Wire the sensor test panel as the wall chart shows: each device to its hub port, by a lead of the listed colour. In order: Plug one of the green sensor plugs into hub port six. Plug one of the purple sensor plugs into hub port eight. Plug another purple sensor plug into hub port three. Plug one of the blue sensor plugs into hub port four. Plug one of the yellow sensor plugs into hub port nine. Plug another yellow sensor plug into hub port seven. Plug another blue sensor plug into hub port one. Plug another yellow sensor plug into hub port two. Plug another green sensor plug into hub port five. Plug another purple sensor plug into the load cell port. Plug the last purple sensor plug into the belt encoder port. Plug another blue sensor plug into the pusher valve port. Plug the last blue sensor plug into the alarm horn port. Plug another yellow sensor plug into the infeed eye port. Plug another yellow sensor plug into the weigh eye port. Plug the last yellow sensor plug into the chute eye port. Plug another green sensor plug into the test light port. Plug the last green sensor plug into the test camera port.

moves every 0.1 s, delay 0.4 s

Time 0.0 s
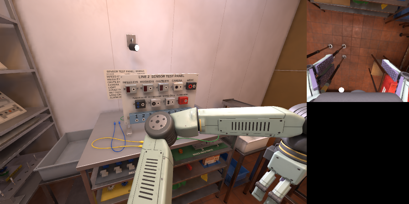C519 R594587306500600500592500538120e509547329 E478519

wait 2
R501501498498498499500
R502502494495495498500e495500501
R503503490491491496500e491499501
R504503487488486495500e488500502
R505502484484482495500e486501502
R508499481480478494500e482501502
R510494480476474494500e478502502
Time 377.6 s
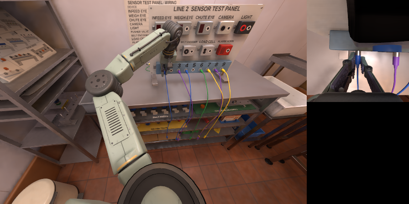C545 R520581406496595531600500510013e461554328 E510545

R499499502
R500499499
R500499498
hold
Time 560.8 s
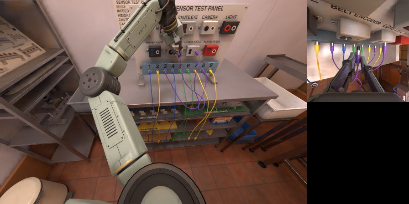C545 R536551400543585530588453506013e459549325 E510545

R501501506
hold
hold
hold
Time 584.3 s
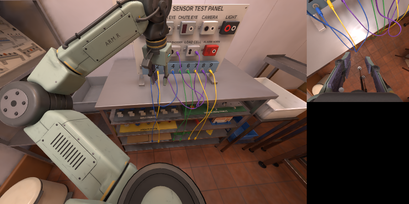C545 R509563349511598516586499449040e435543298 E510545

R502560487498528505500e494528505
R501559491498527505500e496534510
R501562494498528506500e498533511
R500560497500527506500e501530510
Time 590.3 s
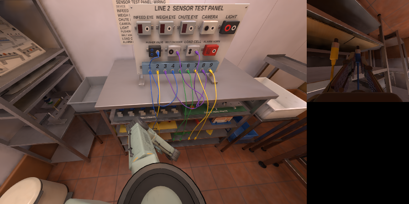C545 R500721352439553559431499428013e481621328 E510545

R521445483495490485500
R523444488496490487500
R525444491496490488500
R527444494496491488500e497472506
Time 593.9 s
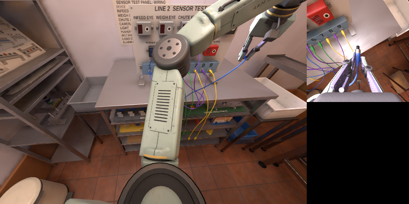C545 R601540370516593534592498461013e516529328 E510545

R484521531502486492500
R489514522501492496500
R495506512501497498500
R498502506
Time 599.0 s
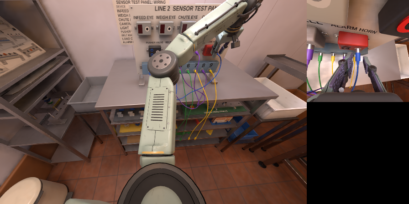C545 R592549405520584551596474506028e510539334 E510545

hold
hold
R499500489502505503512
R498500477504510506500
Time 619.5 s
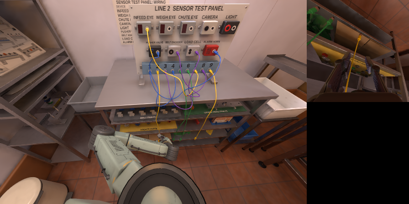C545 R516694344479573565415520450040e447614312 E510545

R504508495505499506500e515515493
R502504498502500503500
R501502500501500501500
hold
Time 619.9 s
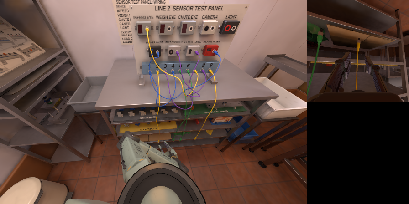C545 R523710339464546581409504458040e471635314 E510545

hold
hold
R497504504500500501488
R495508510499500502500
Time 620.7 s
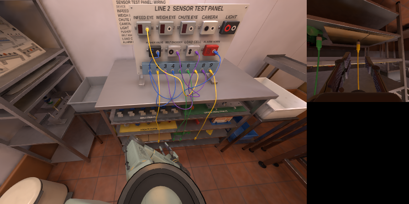C545 R523713339461539583409499458039e476639312 E510545

R490512520
R491510519
R493507514
R496504508
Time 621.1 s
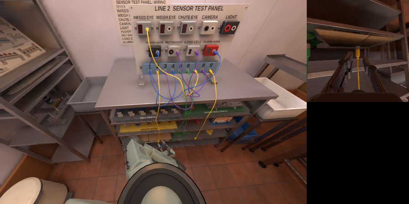C545 R519720348459539583410496457028e476639312 E510545

R498502504
R499501502
R499500501
hold
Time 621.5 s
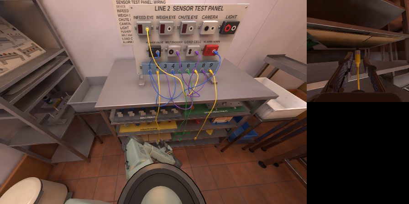C545 R515724355459539582410495457028e476638313 E510545

hold
hold
R501500500
R501500500501500499472
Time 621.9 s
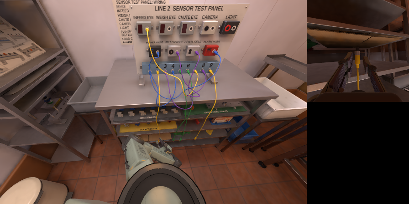C545 R515724356459539582410495457028e475638313 E510545

hold
hold
hold
hold
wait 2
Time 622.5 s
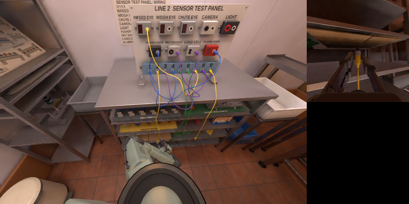C545 R515724356459539583410496457022e475638313 E510545

hold
hold
hold
R502496492495499497500
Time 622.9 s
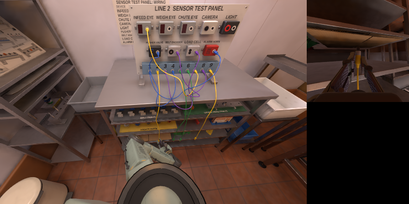C545 R515724356459539583410496457013e475638313 E510545

R505489483490498492500
R508476473485495486500
R510464466481492481500
R510453468480490479500
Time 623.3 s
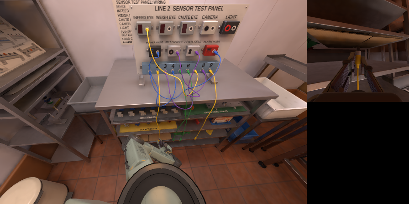C545 R515724354460542581410496457013e474637313 E510545

R510446473480489478500
R509441479482488479500e460483478
R507438484485488481500e467489476
R506437489487487483500e476495477
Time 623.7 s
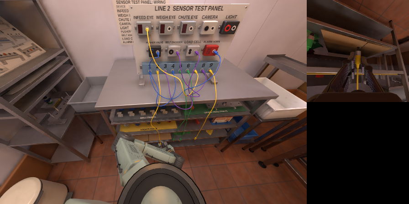C545 R519713343465565567413505450013e463631312 E510545

R505435492488486484500e484497483
R504437495490485485500e489483501
R503436497491485486500e489460517
R503436499492485487500e489443523
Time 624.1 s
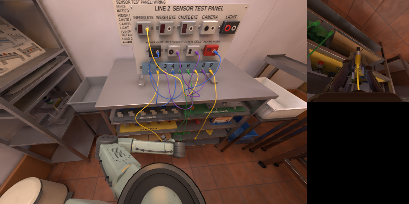C545 R522688335479587544426515435013e447623304 E510545

R504436500492484488500e488433521
R504434501493483489500e489432516
R503434502493483489500e491450506
R502435503494483489500e492454499
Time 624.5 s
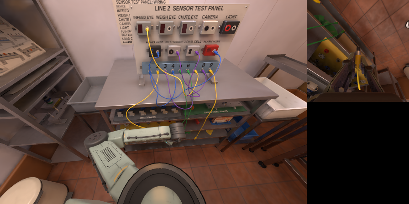C545 R524662333491596528444519419013e441615303 E510545

R502434505494482490500e494458499
R503435505495481491500
R503436505495481491500
R502434506495480491500e498455494
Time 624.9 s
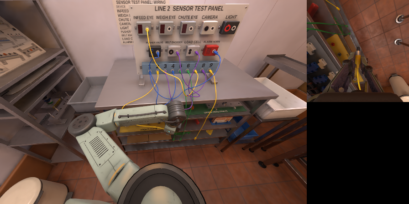C545 R525635333502598518468518407013e436590309 E510545

R501435506496480492500e497447489
R501433506496478492500e500451489
R502433506496477491500e504463493
R501433508496477491500e506464493
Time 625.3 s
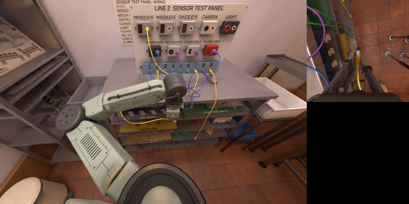C545 R526605335511599513499513401013e435571309 E510545

R501435508497476492500e507464492
R501434509497475492500e509462490
R501433510497473492500e511464491
R500434512498472491500e512468493
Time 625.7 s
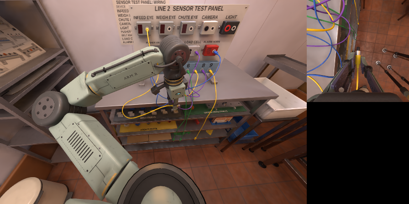C545 R526581337518598512527507404013e435557305 E510545

R500435514498470490500e513467490
R500438516498469489500e513466486
R500442518499468489500e515472492
R499450523499469488500e514482500
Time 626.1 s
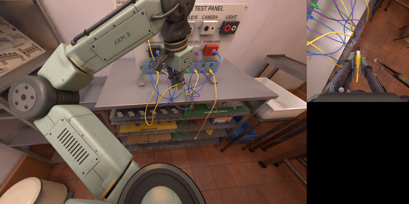C545 R527554340523596516559499419013e439542302 E510545

R498458528499470487500e514490507
R496468537499470486500e512496510
R496477546500471485500e511503516
R495490557500475485500e508512521
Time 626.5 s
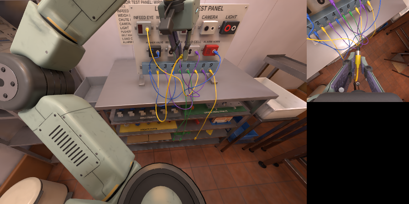C545 R526528348529592526588484456013e446527298 E510545

R494502562500480486500
R494510562501486488500
R495513556501491491500
R496512543501495495500
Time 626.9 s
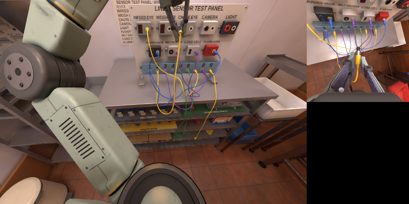C545 R525518366535586537594466492013e451528305 E510545

R497508529e505505507
R498503516501499499500
R499501508
hold
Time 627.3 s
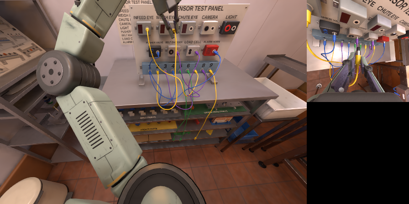C545 R523522386540582541589454505013e453532311 E510545

R500501502
hold
hold
hold
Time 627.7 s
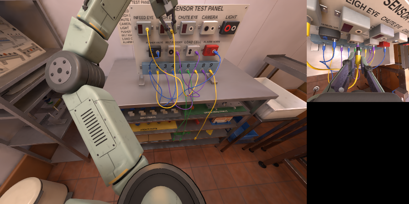C545 R523523392540581542588453506013e455534313 E510545

R500500506
R500500512500499500500e508504509
R501501520500498500500e514507515
R501501524501497500500
R500501521
R499499514
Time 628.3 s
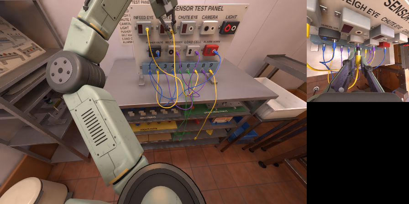C545 R523523393540581543588453506013e456534314 E510545

R499499509
R500499506
hold
R500500502
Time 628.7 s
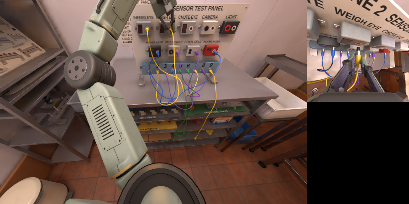C545 R523524401539581544588453508013e461535319 E510545

hold
hold
R500500505
R500500508
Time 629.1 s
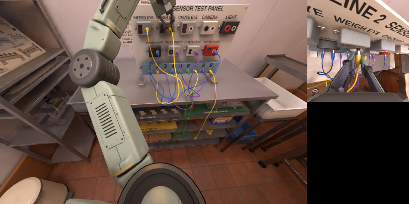C545 R523524404539581544588453508013e463535320 E510545

R500500511
R500500512
R500500510
hold
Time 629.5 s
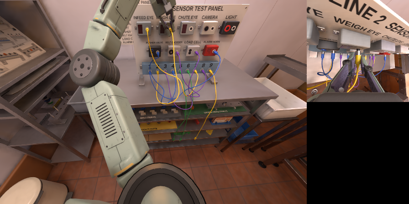C545 R523524404539581543588453508013e463535321 E510545

hold
R500500503
R500500499
R500500498
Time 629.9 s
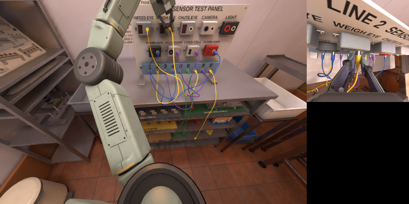C545 R523524406539582543588454508013e466535322 E510545

R500500498
hold
hold
R500500499
R500500500499500500515
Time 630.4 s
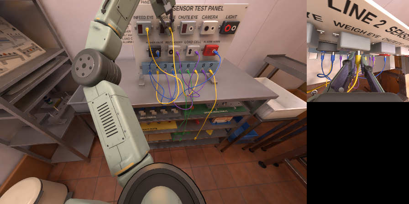C545 R523524405539581544588453508013e464535321 E510545

hold
R500500500
hold
hold
hold
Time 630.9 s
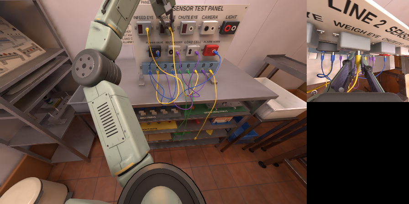C545 R523524406539581544588453508014e464535321 E510545

R500498499
R496491491
R492483480
R490478468e485489483
R491479464e483490481
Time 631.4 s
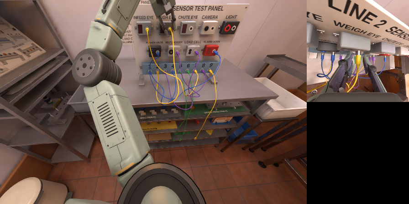C545 R523524406539581544588453508028e465535321 E510545

R494486475
R498495490
R500501500
hold
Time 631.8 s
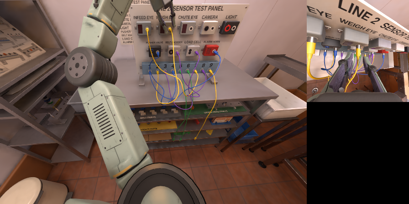C545 R520517396539581544588453508028e459531315 E510545

R499500499500501500512
R499499490503504504500
R500499480507507509500
R503502465512513516500
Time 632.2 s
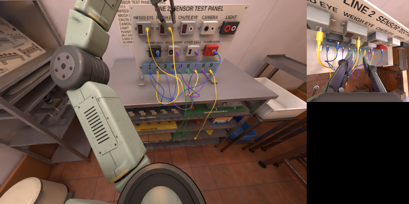C545 R519515392539581544588453508028e459531314 E510545

R507508454515518520500e477501480
R512516451516519523500
R517524451516520524500
R523531455515520524500
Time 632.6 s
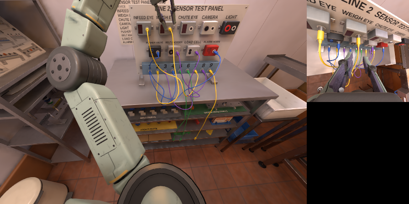C545 R518515388537581546591458501028e456531313 E510545

R527536459514519524500e491504493
R529540463514518523500e496501496
R530542466513518523500e502497500
R531545471511517522500e508494503
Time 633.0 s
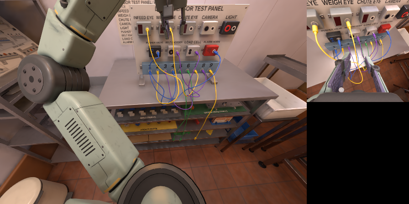C545 R524522366523578558594496467040e446534305 E510545

R532548473510516522500e517496515
R532548476510514522500e525497524
R532550479509514522500e534498531
R532551482508513522500e541496531
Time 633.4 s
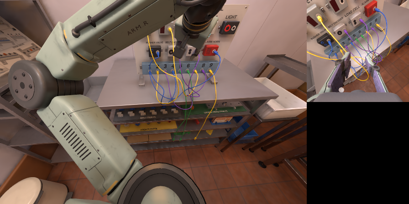C545 R534536353515572568581530450040e445533303 E510545

R532551484508513522500e550500535
R531551487507512521500e557502534
R532554488506512522500e564504533
R530553490506511521500e566499523
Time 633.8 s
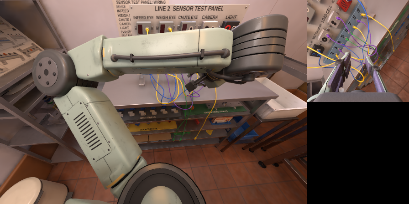C545 R548556343508565576555561443040e455531311 E510545

R531554492505511522500e570508523
R529553495504510521500e568519521
R529556496503510521500
R528557498503510521500
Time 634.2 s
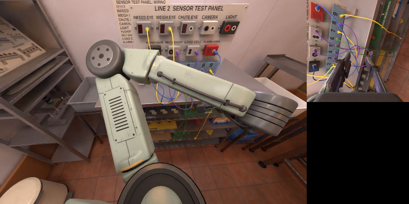C545 R561578338502558582523579443040e478531325 E510545

R527556499503509521500e564518501
R526557501502509522500e561521497
R525556503501509522500e553527497
R524559505500509522500e548535497
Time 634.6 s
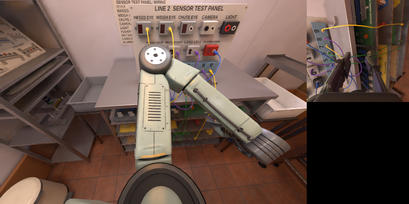C545 R573601335498551586488585449040e507537333 E510545

R523559506500508521500e543536495
R522559507500508520500e540538492
R521559508500508520500e535539491
R520561509499508521500e532541489
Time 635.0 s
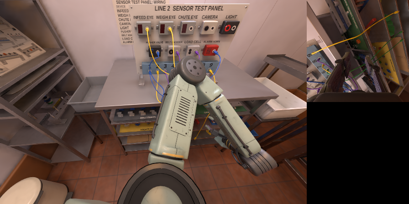C545 R585627336493545589452577457040e538550333 E510545

R518562510499508521500e528546488
R516562510499508520500e523547488
R514562510499507520500
R512563509499507519500
